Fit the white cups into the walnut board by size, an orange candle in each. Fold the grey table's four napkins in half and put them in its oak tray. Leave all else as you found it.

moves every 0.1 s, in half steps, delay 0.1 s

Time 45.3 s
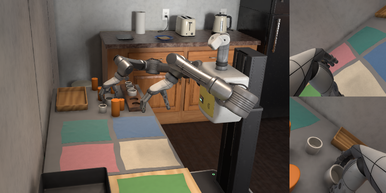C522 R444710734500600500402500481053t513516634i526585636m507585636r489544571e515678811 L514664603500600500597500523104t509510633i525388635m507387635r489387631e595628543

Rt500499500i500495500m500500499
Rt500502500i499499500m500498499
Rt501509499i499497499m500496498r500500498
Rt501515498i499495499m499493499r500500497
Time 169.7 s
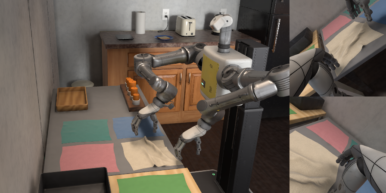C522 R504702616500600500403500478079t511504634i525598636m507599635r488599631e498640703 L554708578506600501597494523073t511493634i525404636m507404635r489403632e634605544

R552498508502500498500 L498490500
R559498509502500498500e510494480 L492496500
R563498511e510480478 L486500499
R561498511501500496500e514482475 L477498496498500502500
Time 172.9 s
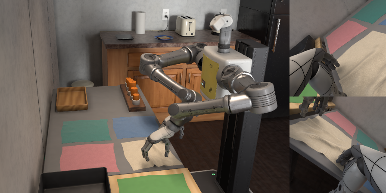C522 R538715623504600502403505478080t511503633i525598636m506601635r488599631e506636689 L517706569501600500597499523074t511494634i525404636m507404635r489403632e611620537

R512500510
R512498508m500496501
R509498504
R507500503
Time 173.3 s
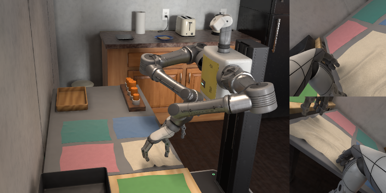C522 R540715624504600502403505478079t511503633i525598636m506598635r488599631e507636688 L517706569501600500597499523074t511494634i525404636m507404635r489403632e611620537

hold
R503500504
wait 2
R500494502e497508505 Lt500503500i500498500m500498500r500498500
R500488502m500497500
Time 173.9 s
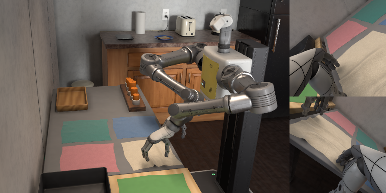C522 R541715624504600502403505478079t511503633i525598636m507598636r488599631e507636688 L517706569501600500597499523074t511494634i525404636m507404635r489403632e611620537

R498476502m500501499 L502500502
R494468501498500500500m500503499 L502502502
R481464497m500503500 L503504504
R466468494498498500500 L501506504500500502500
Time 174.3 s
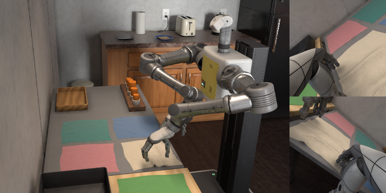C522 R540711624505600501403505478079t511503633i525598636m506597635r488599631e506635689 L517707569501600500597499523078t511496634i525402636m507402635r489401632e611620537

R450480491498498502500 L500506502
R441492491 L502506502
R439498489 L502506502
R439498489498500502500 L502506502
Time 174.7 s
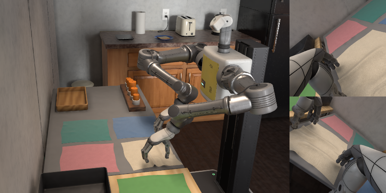C522 R531707622504600501403504477079t511503633i525598636m507599635r488599631e503631694 L517708569500600500597500523078t511496634i525402636m507402635r489401632e611621537

R437498489499502504500 L502506502
R439498489499500504500 L503506504
R439498489e490506514 L503506504500500502500
R439498489498500502500e491508516 L500506502
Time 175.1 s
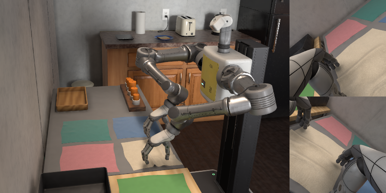C522 R517707619502600501403502477079t511503633i525598636m507599635r488599631e501630697 L517710569500600500597500523078t511496634i525402636m507402635r489401632e611622537

R443504490e494510509 L500506502
R452512493499500504500e495516505 L503506504
R471520495e500518500 L502504502
R490528500 L502504502
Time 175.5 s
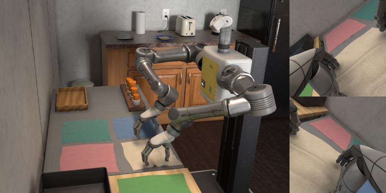C522 R505708617501600500403501477079t511503633i525598636m507599635r488599631e499632700 L517712569499600500597500523078t511496634i525402636m507402635r489401632e610622537

R498526502498500500500
R500514502
R502506502 L501498504
hold
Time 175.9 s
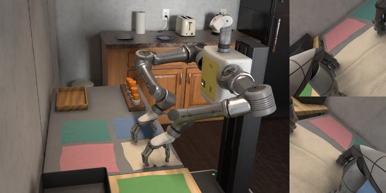C522 R503713616500600500403500477079t511503634i525598636m507599636r488599631e499635700 L517713569499600500597500523078t511496634i525402636m507402635r489401632e610623537

hold
hold
R503500504 L500500502
R503502504 L500502502
R500504502 L502506502
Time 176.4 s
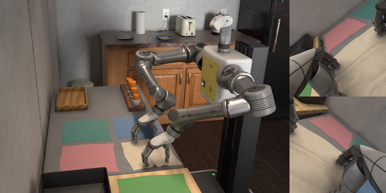C522 R504714616500600500403500477079t511503633i525598636m507599636r488599631e499635700 L517713569499600500597500523078t511496634i525402636m507402635r489401632e610623537

R500506502 L502508502
R502508502 L502508502
R502508502 L500508502
R500504502 L502506502
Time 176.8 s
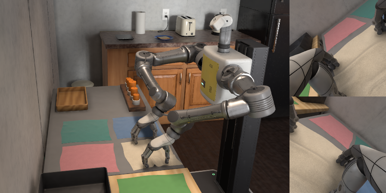C522 R503715616500600500403500477080t511503633i525598636m506599635r488599631e499636700 L517715569499600500597500523078t511496634i525402636m507402635r489401632e610624537

R501504504 L502504502
hold
hold
Rt500503500i500499500m500498500r500498500 Li500501500m500502501r500501500
Rt501507500i500495500m500495500r500495500 Lt501496500i500504500m500505501r500504500
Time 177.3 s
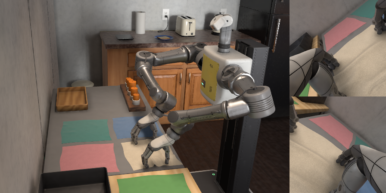C522 R503716616499600499403499477079t511503634i525598636m507599635r488599631e499636700 L517716569499600500597501523078t511496634i525402636m507402635r489401632e609624537

Rt502510501i500492500m500491501r500492500 Lt501493500i500507500m500509501r500507500
R502502502t502512501i500490500m500488501r500490500 Lt502490500i500510500m500512500r500510500
Rt502512500i500489500m499500500r500489500 Lt502490500i500511500m499500500r500511500
Rt502510500i500489500r500489500 Lt502490500i500511500m500499500r500511500
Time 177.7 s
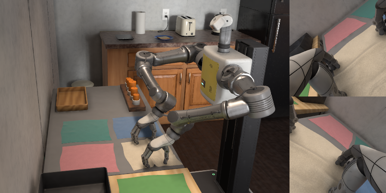C522 R503715616499600500403499477065t512511634i525589636m507596636r488589631e499636700 L516715569498600500597502523065t512490634i525411636m507406636r489410632e609624537

Rt502510500i500495500r500495500 Lt502490500i500506500r500505500
Rt502509500i500495500r500495500 Lt502490500i500506500r500505499
Rt500503499i500497499m500498500r500503500 L500504502t501495500i500503500r500500499
Rt501514498i499490499m500494500r500502500 Lt500491499i500508499m500505500
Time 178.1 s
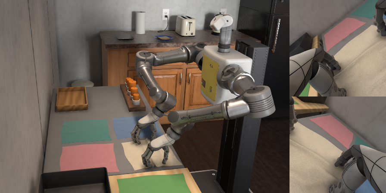C522 R504715616500600500403500477058t513517634i525583636m506598635r489580631e499636700 L517715569499600500597501523056t513483634i525417636m507404635r489419631e609624537

Rt502524495i499484497m500490500 Lt501480496i499515497m500508499r500499500
Rt502528494i499483497m500489500r500499500 Lt502472493i499520495m500511498r500501500
Rt501521494i499486497m500487499r500496500 Lt502476493i499515496m500513498r500504500
Rt500512496i499491498m500485499r500493500 Lt500485496i499510498m499513499r500506500
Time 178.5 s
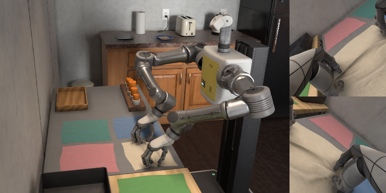C522 R503716616499600500403499477028t517538630i524568633m506595635r488583631e499636700 L516716569499600500597501523030t516466631i524431633m507408635r489418631e609624537

Rt499505499i500494499m500487499r500493500 Lt499495499m499510500r500507500
Rt498497502i500499501r500493500 Lt498502502i500502501r500506500
Rt497493503i501501501m500495500r500494500 Lt497506503i501501502r500506500
Rt497491504i501502502r500495500 Lt497508504i501499502m500502501r500505500
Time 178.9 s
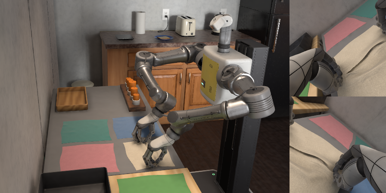C522 R503716616499600500403499477010t518546629i523560632m506583634r489574632e499636700 L516716569499600500597501523009t518455629i523439632m506420634r489427631e609624537

Rt498492503i501503502m500497501 Lt498507503m500502501r500504500
Rt497483503i501516502m500494501r500507500 Lt498505502r500503500
Rt497485502i501520502m500493501 Lt498511502i501486502m501507501r500495500
Ri500520502m500492501 Lt498513502i501483502m501504501r500491500
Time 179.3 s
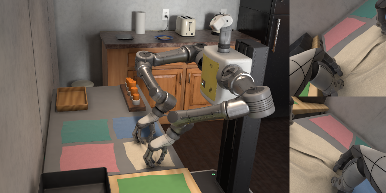C522 R503716616499600500403499477022t516535633i524564634m506583635r489572632e499636700 L517716569499600500597501523017t516463633i524438634m506420635r489432631e609624537

Ri500516501m500492500 Lt498511501i500484501r500491500
Ri499511500m500492499 Lt499508500
Ri500504500 Lt499507500
Ri500495500m500493499 Lt499506500i500501500
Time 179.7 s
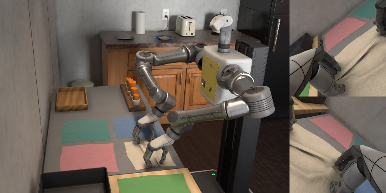C522 R503715616499600499403499477043t514524634i524586635m507579636r489578632e499636700 L516715569499600500597501523037t514475634i525420635m507422636r489422631e609624537

Ri500492500m500493499
Li500502500
Ri500496500m500493499 Lm500502499
Li500501500
